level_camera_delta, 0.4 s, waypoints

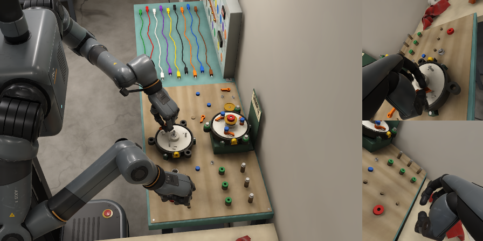R -4 1032 646, 0 100 0, 99 0 11, 4, tips 18 32 108, 25 61 109, 6 44 75, -13 40 66. L -48 1080 957, 0 100 0, -76 0 65, 0, tips 16 -36 108, 24 -53 110, 6 -45 64, -14 -42 57. Base. Camera 1148, 1 74 67, 100 -1 0

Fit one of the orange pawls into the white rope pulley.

R500500500500500500501t500499500i500499500m500500500r500500500 L498498500493501495500t504484491i499514490m500500500r500500500 B500500500
